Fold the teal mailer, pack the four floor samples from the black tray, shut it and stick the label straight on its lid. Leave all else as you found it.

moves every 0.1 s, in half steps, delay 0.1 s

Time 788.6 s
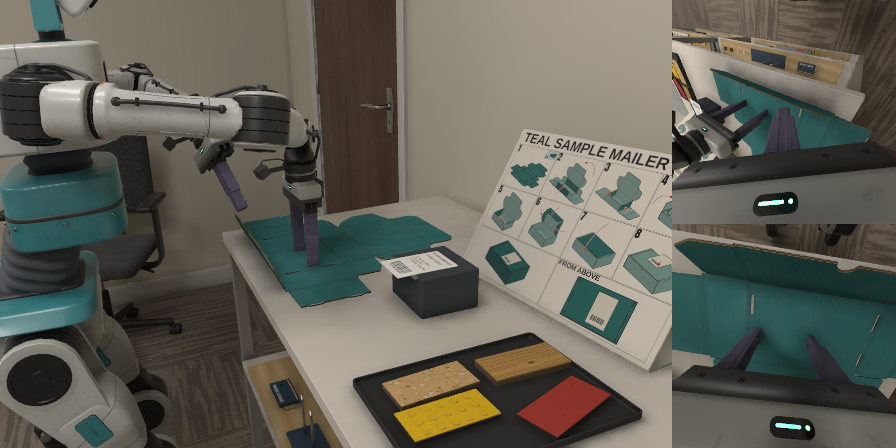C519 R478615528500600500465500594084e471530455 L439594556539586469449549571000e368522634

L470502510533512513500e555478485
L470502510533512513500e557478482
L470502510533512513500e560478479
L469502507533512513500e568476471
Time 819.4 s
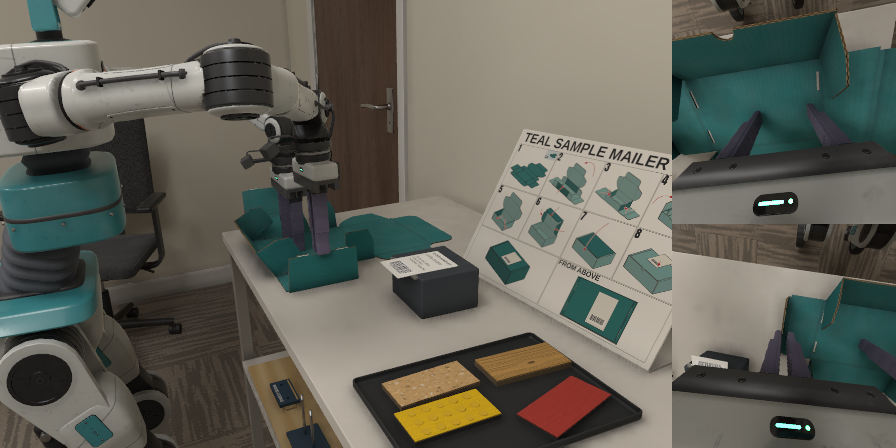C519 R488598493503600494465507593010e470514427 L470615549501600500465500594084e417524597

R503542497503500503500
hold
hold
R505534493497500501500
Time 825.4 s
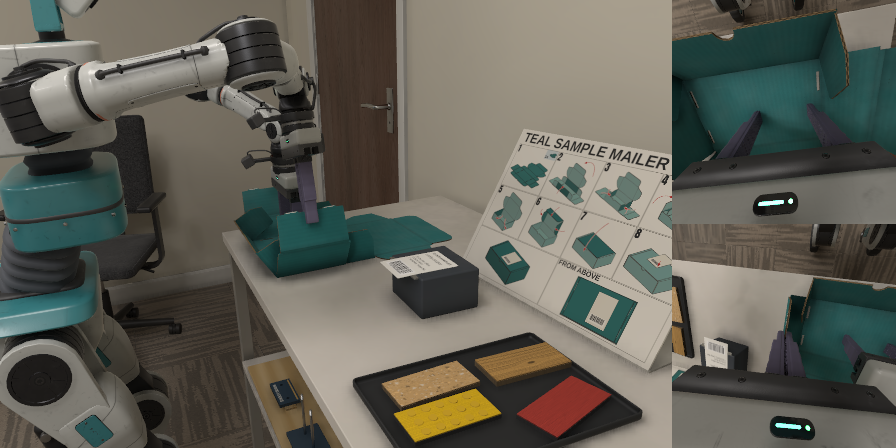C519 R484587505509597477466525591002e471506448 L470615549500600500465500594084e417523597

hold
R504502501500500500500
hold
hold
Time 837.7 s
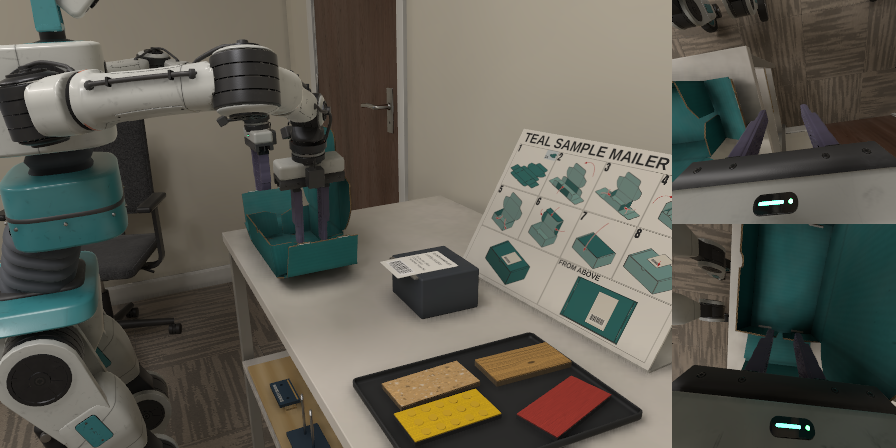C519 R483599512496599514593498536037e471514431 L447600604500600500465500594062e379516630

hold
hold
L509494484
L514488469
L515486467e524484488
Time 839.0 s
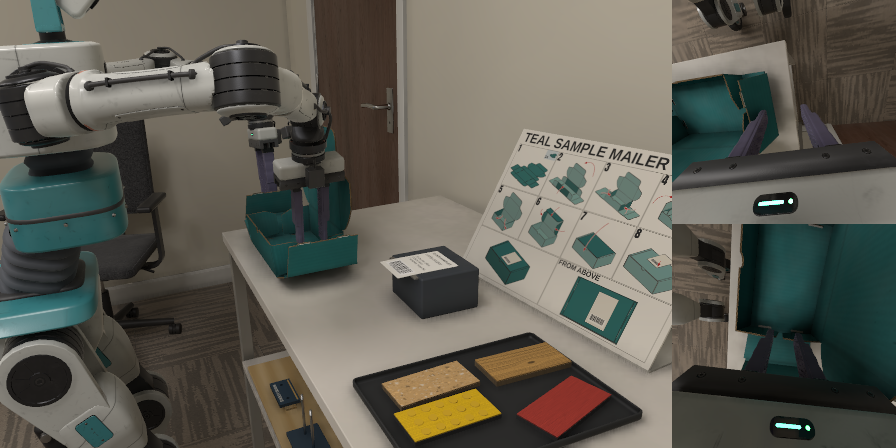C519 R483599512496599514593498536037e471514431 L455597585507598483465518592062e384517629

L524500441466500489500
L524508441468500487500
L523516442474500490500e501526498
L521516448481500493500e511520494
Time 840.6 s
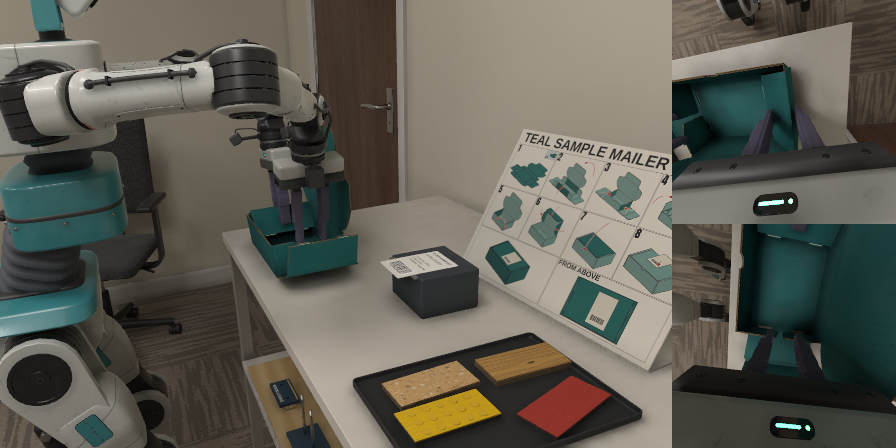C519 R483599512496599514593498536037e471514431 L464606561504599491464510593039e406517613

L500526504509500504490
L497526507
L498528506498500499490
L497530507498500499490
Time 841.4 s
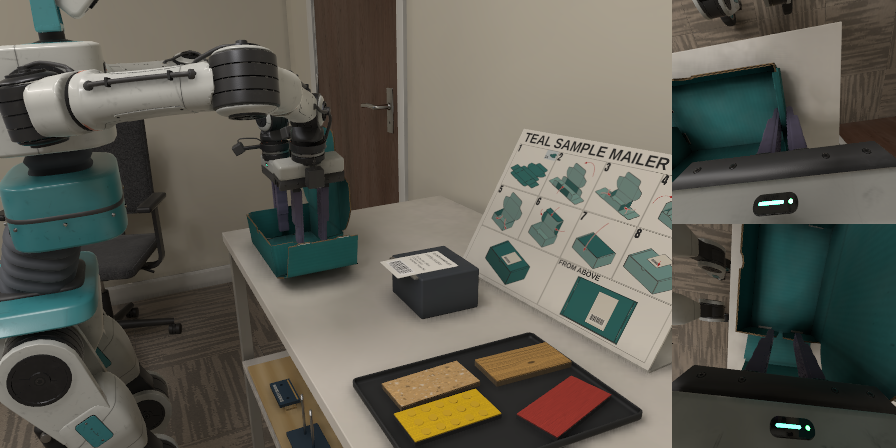C519 R483599512496599514593498536037e471514431 L463611564500600501465499594010e409518609

hold
hold
hold
hold
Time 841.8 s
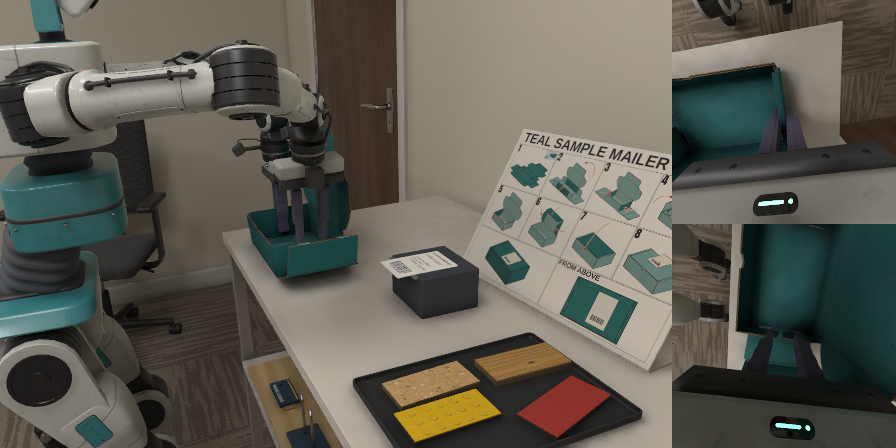C519 R483599512496599514593498536037e471514431 L463611564500600500465500594009e409519610

R496518494
R496500494
R495478496499498502463
R491460505506494496500
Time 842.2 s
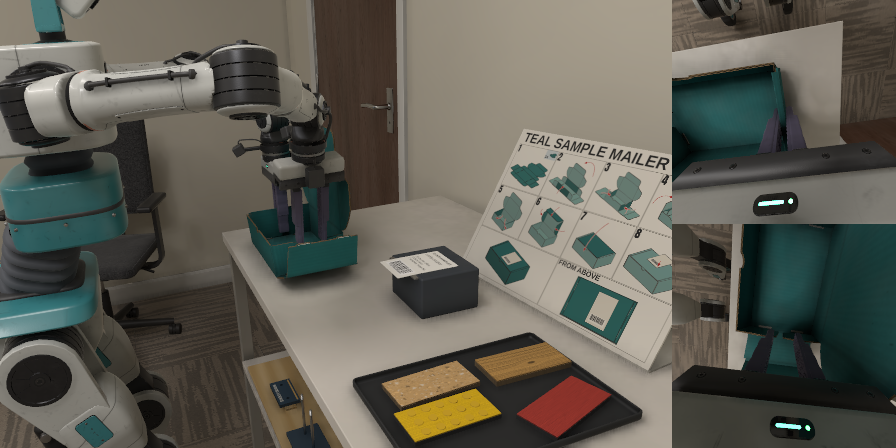C519 R483599511496599513593499536038e471514431 L463612564500600500465500594009e409519610

R488456514512488487500e493474480
R483472521516482483500
R480486524518478481500
R480494524519478480500
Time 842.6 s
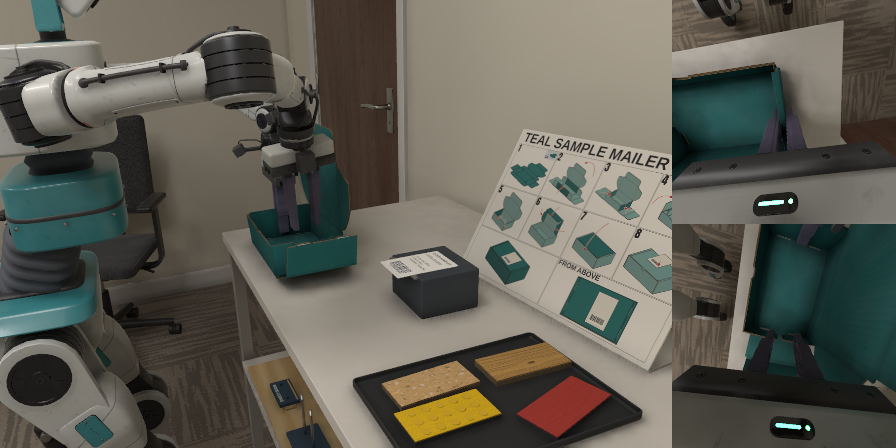C519 R479591515504597522588486545013e469510426 L463612564500600500465500594009e409519609

R480496524520478478500
R479498526521478480500
R479498526521478480500
R479498526519478480500
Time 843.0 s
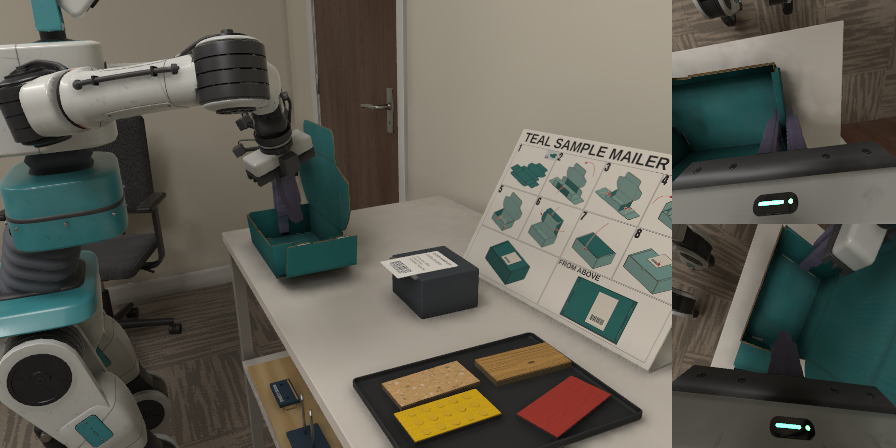C519 R475590519513592536578468554000e468511422 L463612564500600500465500594009e409519609

R480498524519478480500
R480498524519478480500e495514481
R478498523521478480500e493516484
R477496525521478480500
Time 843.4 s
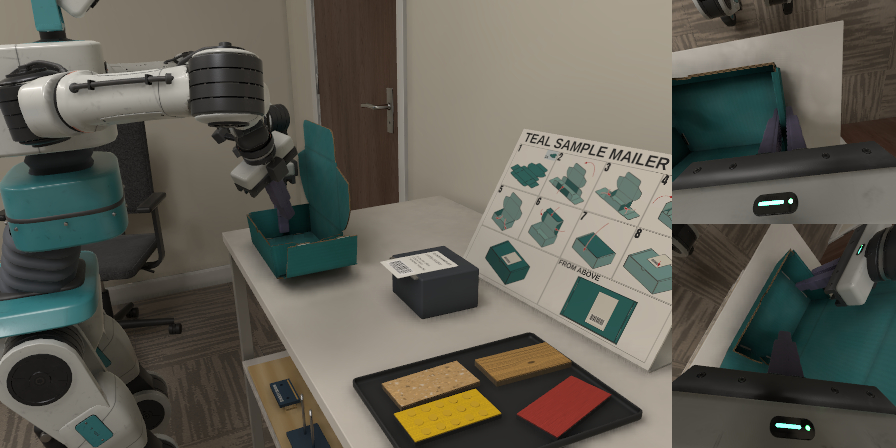C519 R470589525520583552561448560000e467514418 L463612564500600500465500594009e409519609

R479496526522478478500
R477498530520478478500e493548484 Le500506500
R477498532519478480500e492558488
R476498538519480480500e494556498
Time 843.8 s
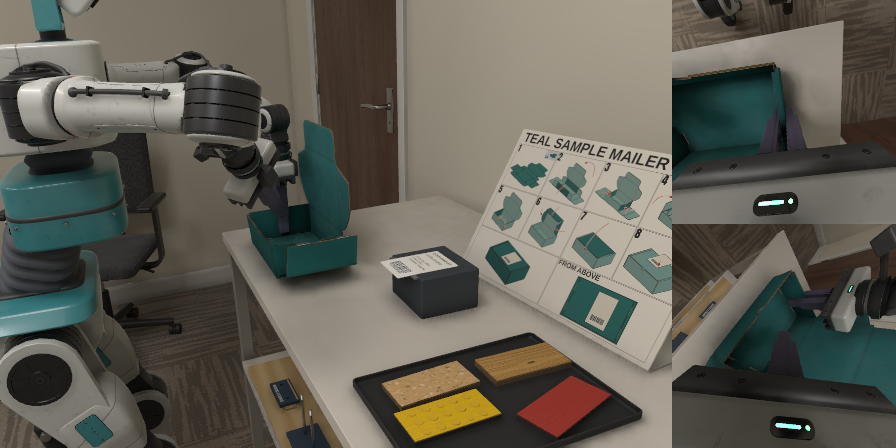C519 R464588532522569569538429559000e465525414 L463612564500600500465500594009e409519610

R473500547521480480500e496558509
R467504567518480481500e501572530
R466510581515484484500e501586552
R467512584513488488500
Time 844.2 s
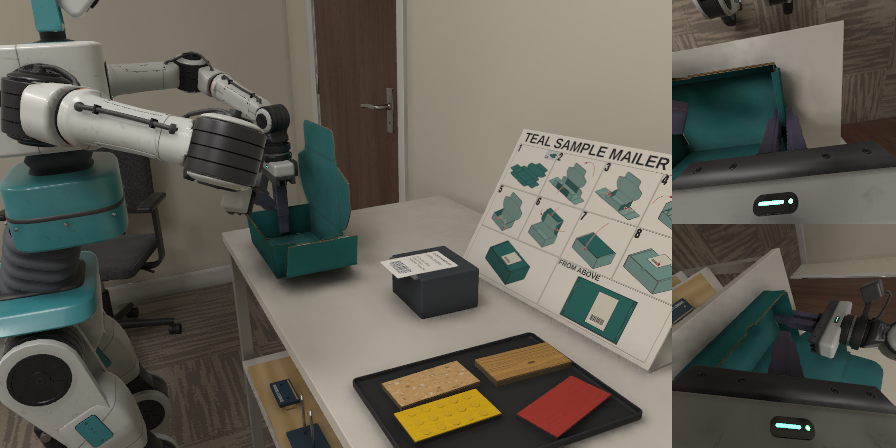C519 R458588544520556581519417553000e465540420 L463612564500600500465500594009e409519610

R470512576510492491500
R478516560504494495500
R486518542501498498500
R493514519
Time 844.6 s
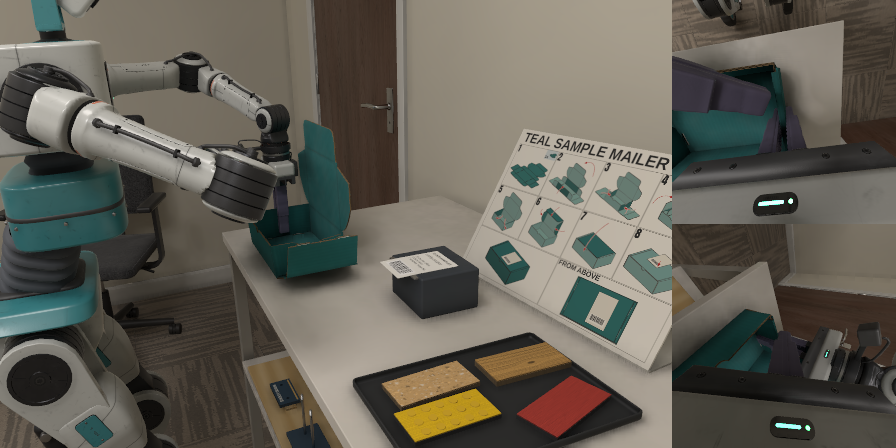C519 R452591559518550585511414549000e465549433 L463612564500600500465500594009e409519610

hold
hold
R500500500
R500502500
R503508499
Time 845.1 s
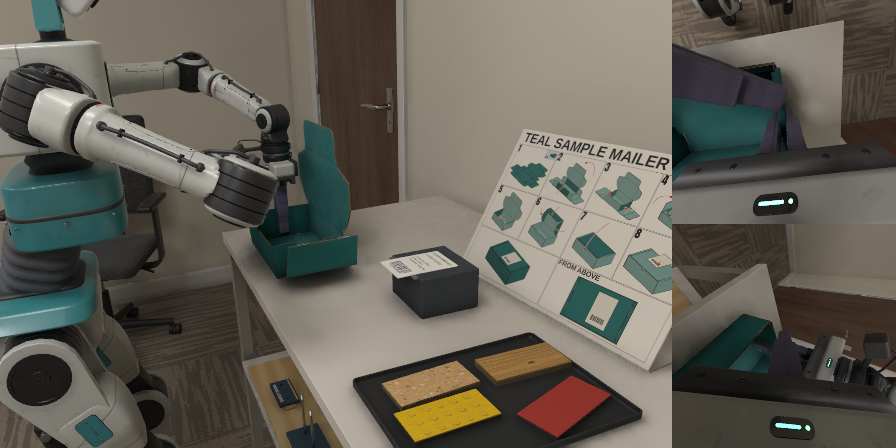C519 R451592560518550585511414549000e465550433 L463612564500600500465500594009e409519609

R503514497
R501520496
R500522496
R500528496500500500500
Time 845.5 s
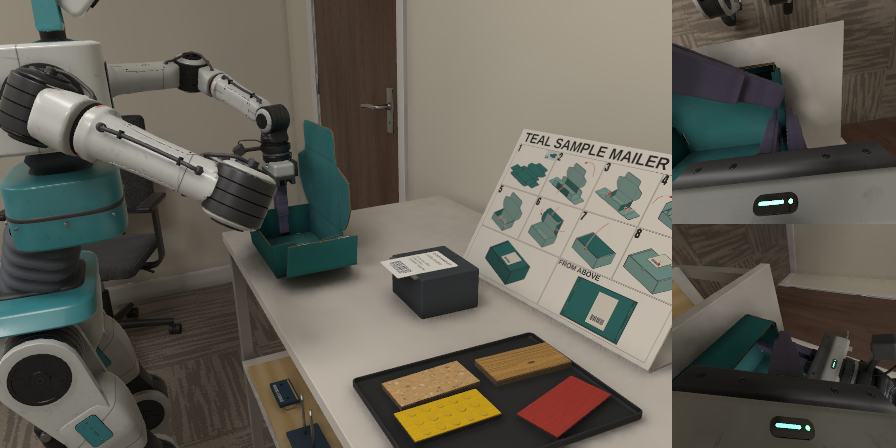C519 R451594560518550585510413549000e464552432 L463612564500600500465500594009e409519609

R500536494
R499546493
R499554491
R498562488
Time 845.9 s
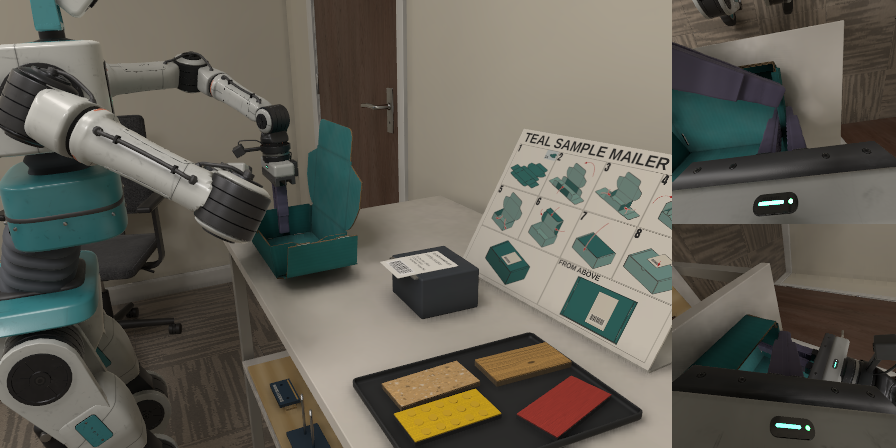C519 R451595560518545587508411545000e461556430 L463612564500600500465500594009e409519609

R498570488 L500506500498500499503
R498570488
hold
hold
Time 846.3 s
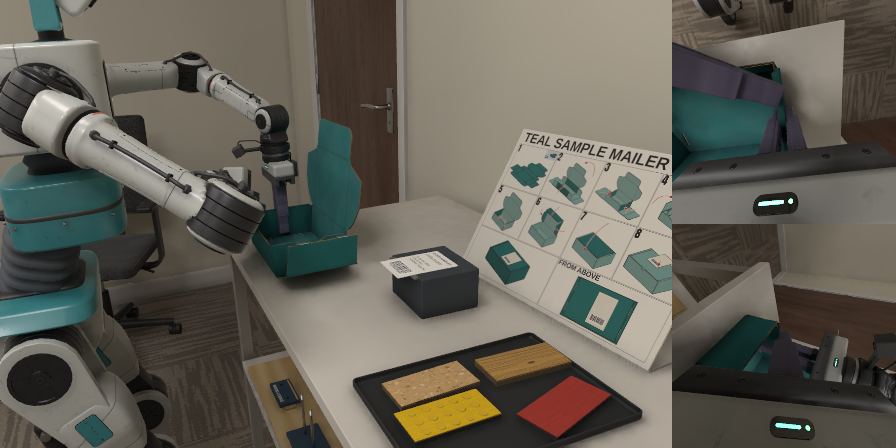C519 R451596560519542589507409542000e460558429 L463612564501600500465500594009e408519610

hold
hold
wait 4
L505502504
hold
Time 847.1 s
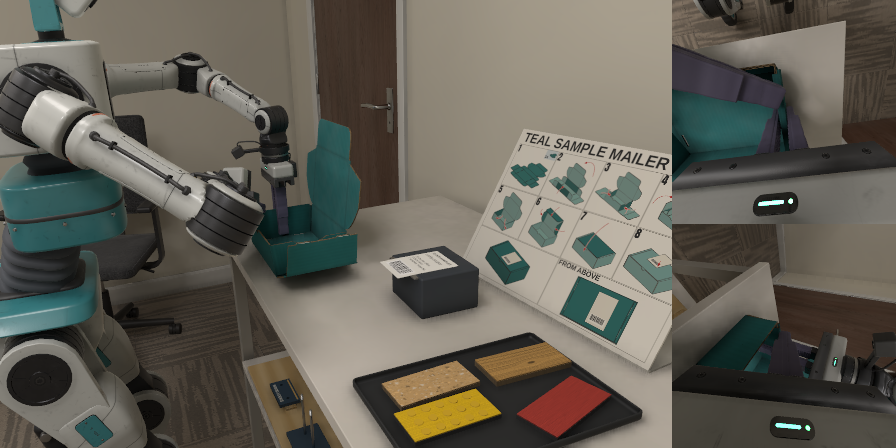C519 R451596560519542589507409541000e460558429 L462612564501600500465501594012e408520610

hold
L502502505
hold
R499566487
R499546491
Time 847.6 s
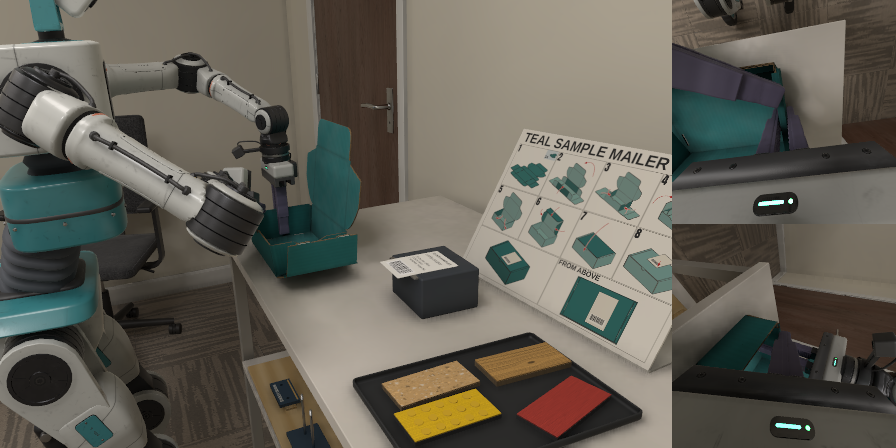C519 R451596560519542589507409541000e460558429 L463612564501600499465501594013e408520610

R500524494 L503502503502500501495
R501508498e524466520
R502496501e522466520
R502496501
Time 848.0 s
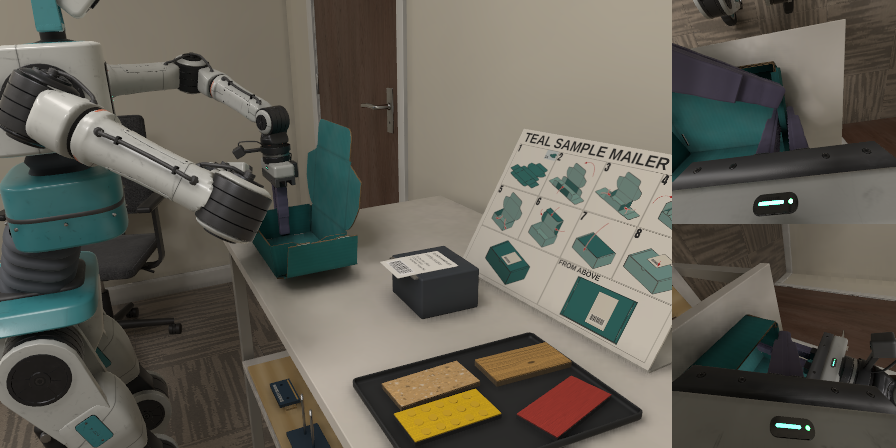C519 R451595560518548586510412547000e462555431 L463613564500600500465500594012e409520610

R500498500
R500500500
R500500500
L500502500500500500497
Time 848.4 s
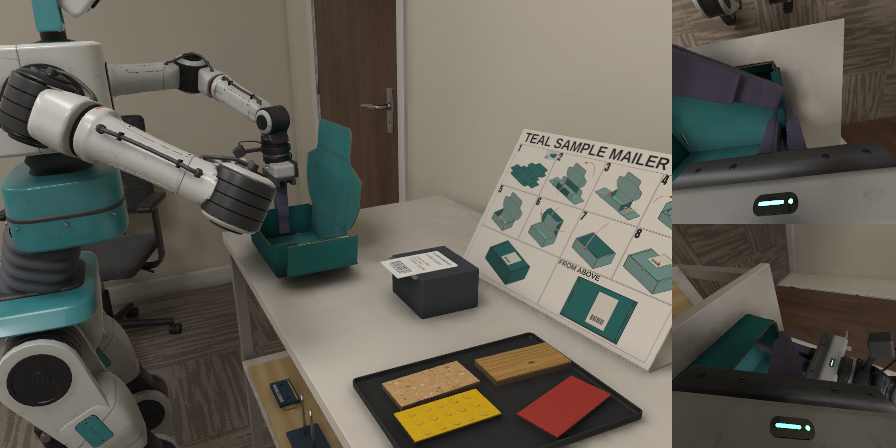C519 R452594560518550585510413549000e464552432 L463612565500600500465500594009e409519610

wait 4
R497500501 L497502497
hold
R498500499
L498502499
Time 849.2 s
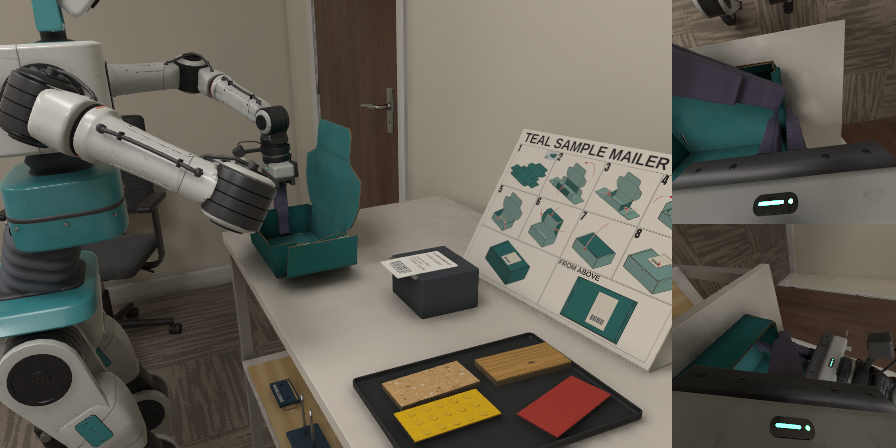C519 R451594560518550585510413549000e464552432 L463613564500600500465500594009e408519610

hold
hold
R498508499
R499518497
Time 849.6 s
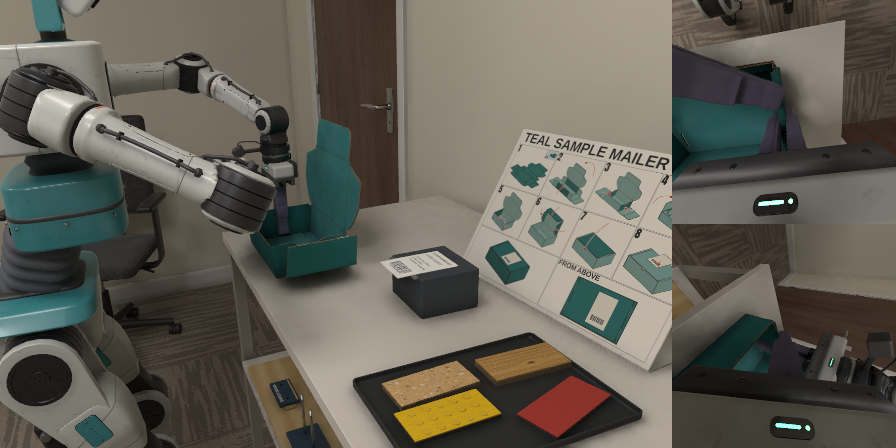C519 R451595560518550585510413549000e464552432 L462613564500600500465500594009e408519610

R499526497
R498536495
R499544493
R499552493
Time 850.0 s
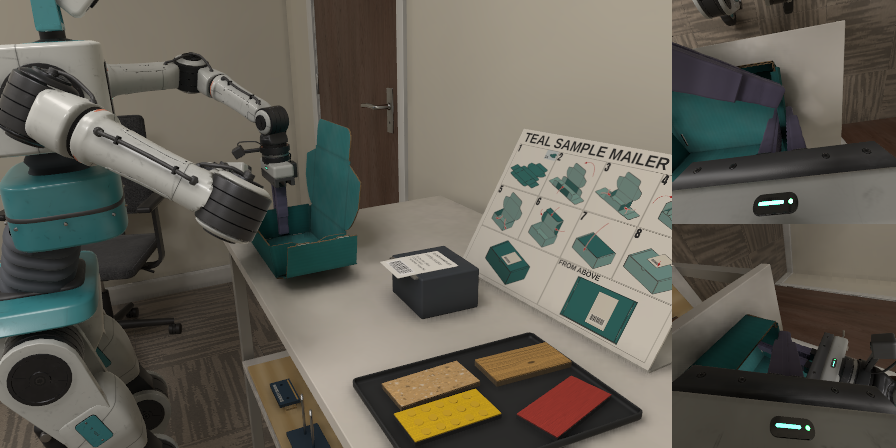C519 R451595560518546587509411545000e461556430 L462613564500600500465500594009e408519610

R497558490
R497564490
hold
R497564490
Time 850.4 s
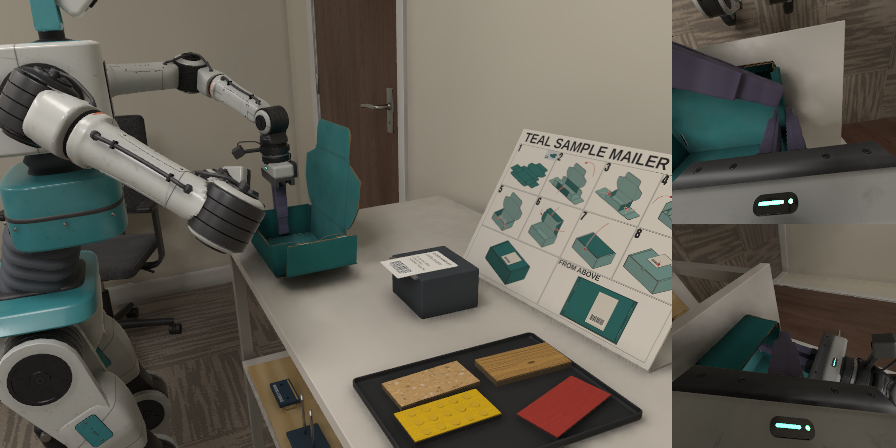C519 R451596560519543588507410542000e460558429 L462613564501600500465500594009e408520610

hold
hold
hold
R499566487 L500508500
R500568485 L500514500
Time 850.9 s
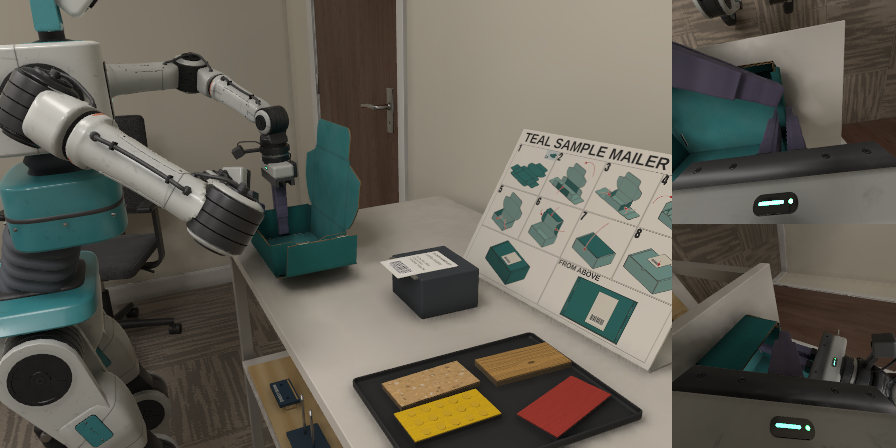C519 R451596560519542589507409542000e459558429 L462613564501600500465500594009e408520610

L500518500
R500570485 L500524500
L500530500
R499570487 L500536500
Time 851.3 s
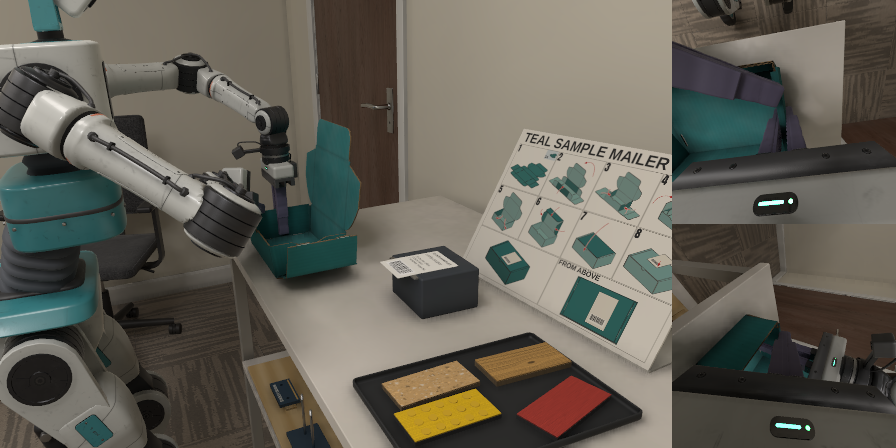C519 R451596560519542589507409541000e459559428 L462613564501600501465500594009e409520609

L500536500497500501505
hold
hold
hold
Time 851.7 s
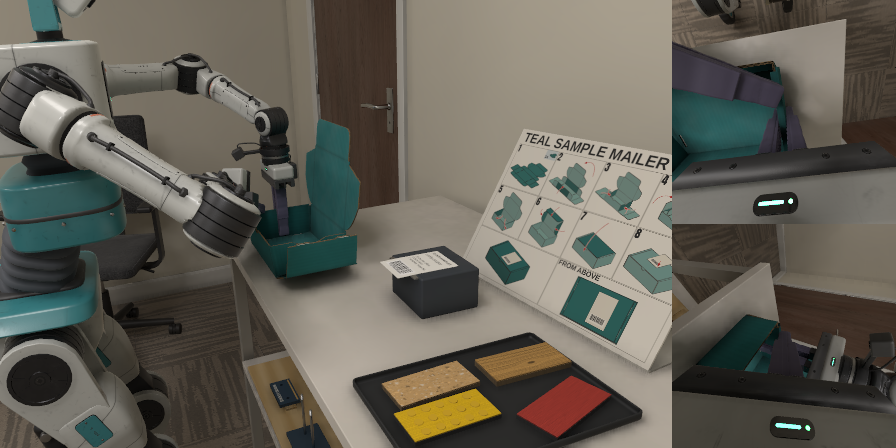C519 R451596560519542589507409541000e459559428 L463614564501600501465500594010e409521609

hold
R501544486e518476514 L498518499
R504520484e525460512 L498508499
R506492481e527450507 L498506499
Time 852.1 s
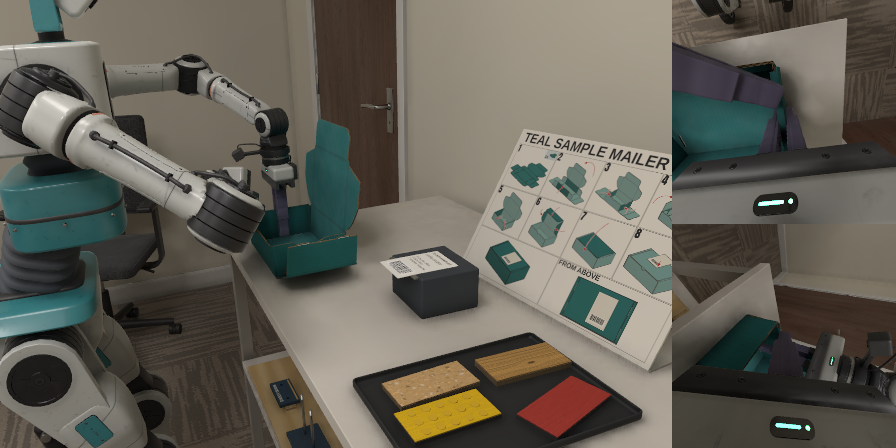C519 R451595559518545587509411544000e461556429 L463614564501600501465500594009e409520609

R513468473486502503500
R524458451485498500500
R531466428483492500500 L499506502499500502500
R537478412479490498500e504390431
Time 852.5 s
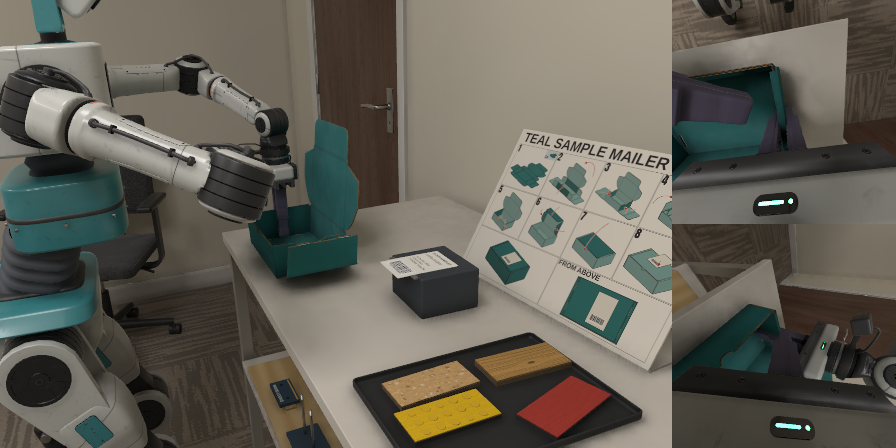C519 R455588549516554582509416553000e465541421 L462614564501600500465500594009e408520610

R541480409477488499540
R541484413472486500540
R542486418468484498540
R545488425467484497540
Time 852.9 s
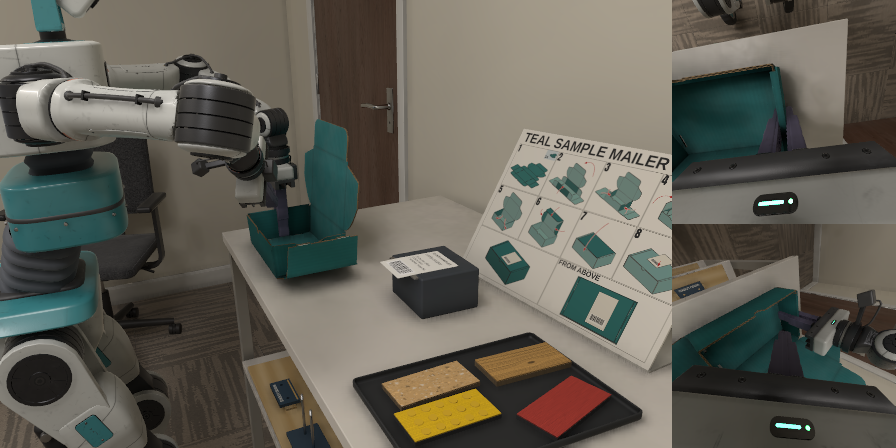C519 R464584529510569572502428569000e463516409 L462614564501600500465500594009e408520610

R542492433467484497540
R540494438465482497540e492450499
R540494438464482499526e496462505
R540492436464484499500e498472506
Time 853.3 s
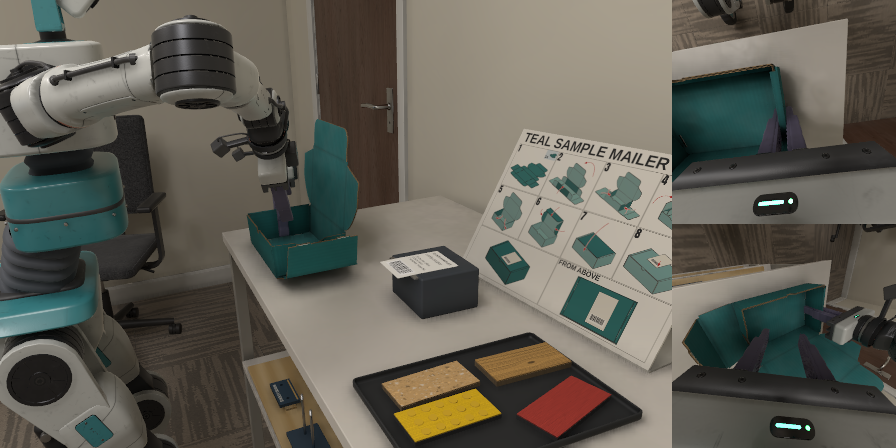C519 R473582515503585553491447584062e460505408 L463614564501600500465500594009e409520610

R541492430465484497500e498474510
R543492425465482497500
R548490418467482497500
R550490412468484498500
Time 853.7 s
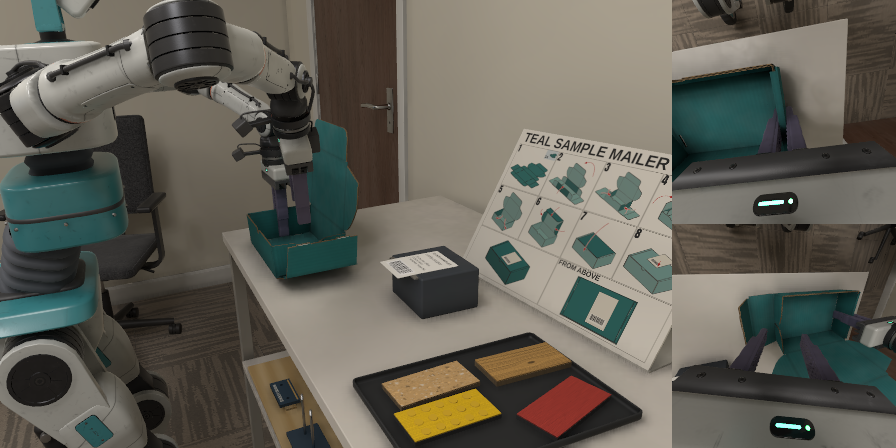C519 R482579499500595531478470593062e460500408 L463614564501600500465500594009e409520610

R551490410468486498500e496484500
R552490409468486498500e498482506
R550494412469486496500
R542520428474490496500
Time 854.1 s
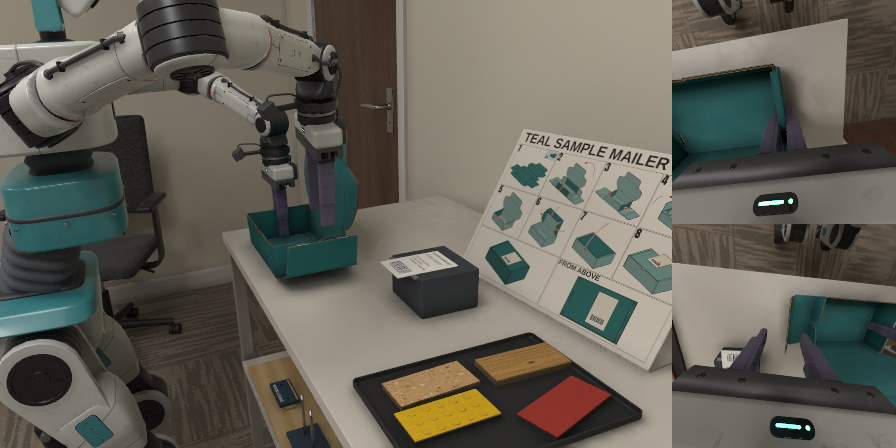C519 R493577479499600509468491594062e459498408 L463614564501600500465500594009e409520610

R529548449482492497500
R517572474489496500500
R506580491e514522514
R501574503
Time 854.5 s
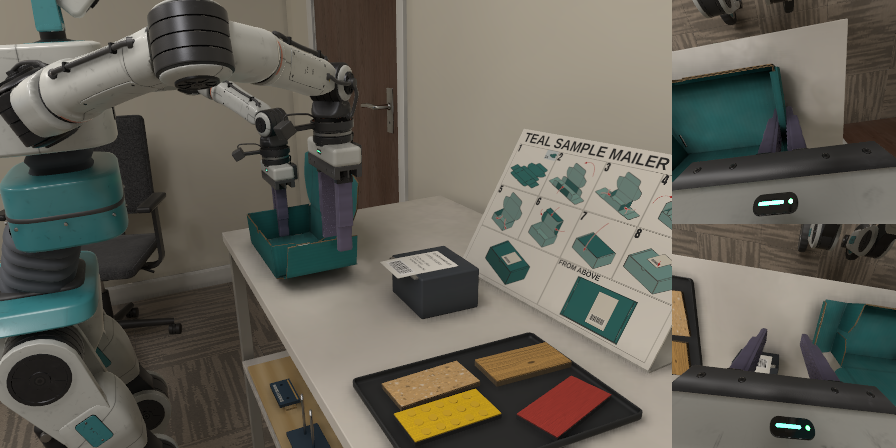C519 R496590473499600500465499594062e461502410 L463614564501600500465500594009e408520610

R500560504499500497500
R502536501
R500512500
hold
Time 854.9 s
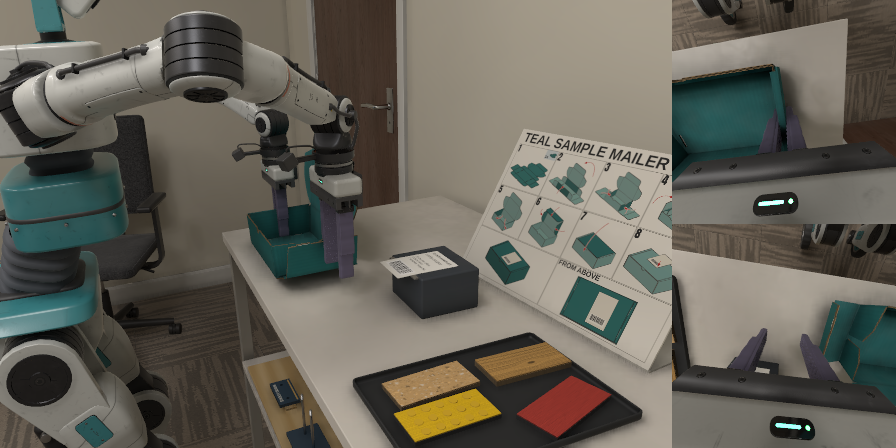C519 R496599473500600500465500594062e463505412 L463614564501600500465500594009e408520610

hold
R496494516
R492488531
R489488534
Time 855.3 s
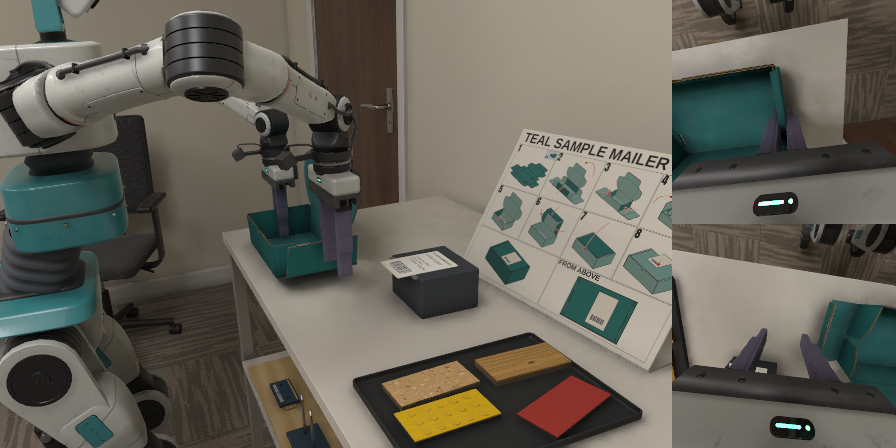C519 R495597476500600500465500593062e463504413 L463614564501600500465500594009e408520610

R489490532502500501500
R486494542513500505500
R479498554524500510500
R477500558530500512500
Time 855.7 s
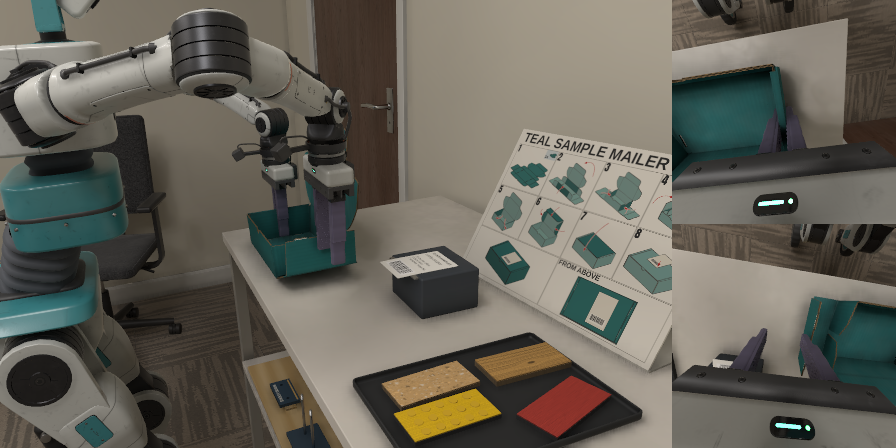C519 R492596485497600509465490593062e464505415 L463614564501600500465500594009e409520610

R477500562532500513500
R477500562533500513500
R477500562533500513500 L497506501499500502517
R478508560530500510500
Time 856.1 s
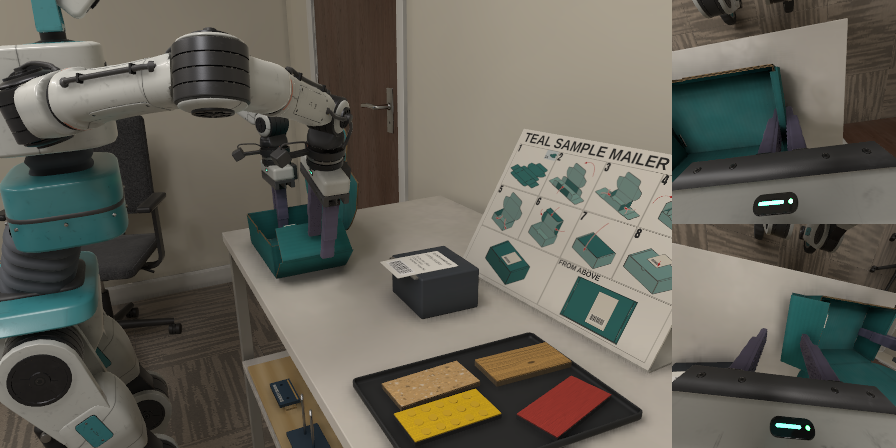C519 R487596497488595530467468589062e464510413 L463614564501600500465500594009e408520610

R480514556527500509500
R479516552520500508500e506518511
R481512548513500505500e511510522 Le503494497
R482512545
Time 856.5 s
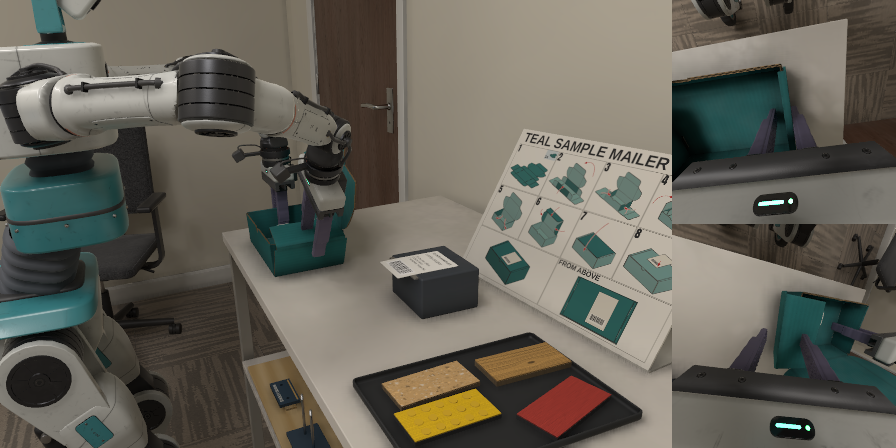C519 R482598510482587546469450581062e465516414 L462615564500600500465500594026e408521610

R484516541500500500497 L503494499
R490518526487500495500 L502476501
R496518511475500492493 L502450501
R499516502468500487500 L500430500
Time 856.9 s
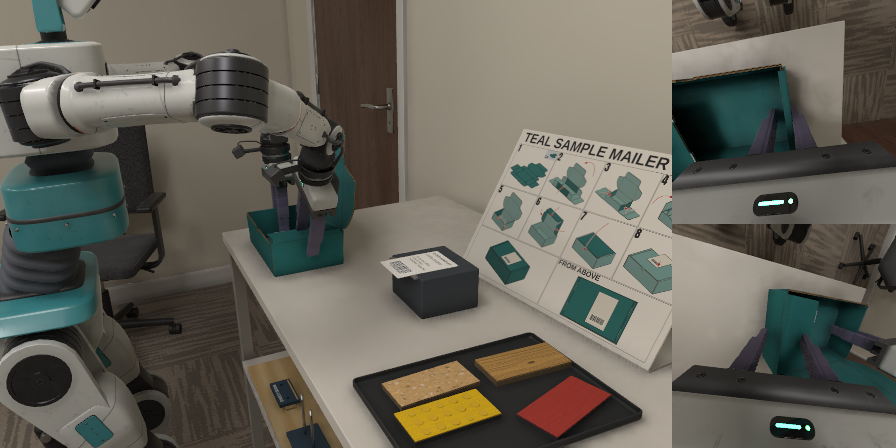C519 R480602516485591539468458585061e469514423 L462609564500600500465500594026e408517610

R501516496467500487486 L499420497500500500474
R503516493467500487500 L498418488501502498500
R504518491468500487491e507472569 L498428478500506494500e493458501
R504518491470500488500e504476566 L499454470498514484500e489468506
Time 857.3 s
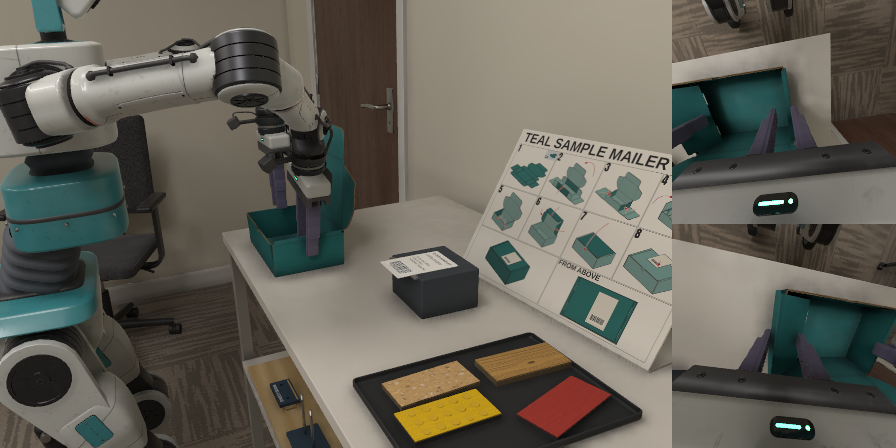C519 R480604516493598519465480592043e471509434 L462594562502600500466501594026e406511611

R504520489474500490490e502488559 L500480468497520475500
R504520489481500493500e501496541 L500494468498522473500
R504520491489500496491 L500498468498524473500
R504520489 L501498466498524473500
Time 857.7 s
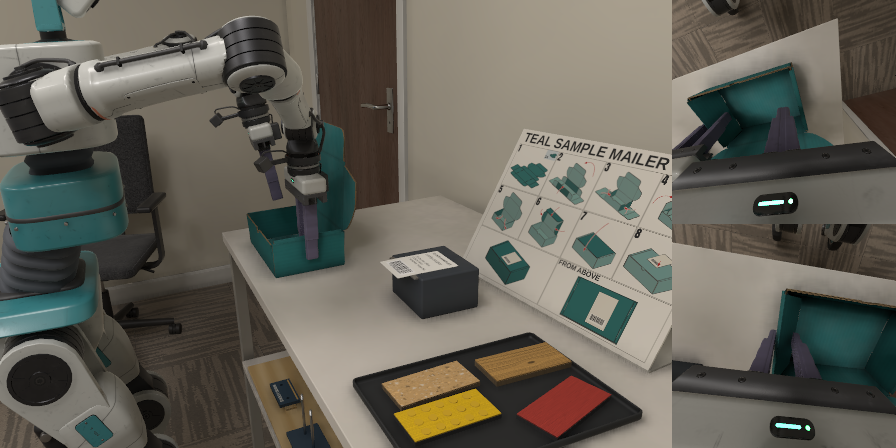C519 R481608513500600501465499594023e471506447 L462589554522597496484507598000e402506615

R504522491497500501490 L503500467496524473500
R502524490499500502487 L502500468496524473500
R500522494 L500498468498522473500
L502498468498522473500
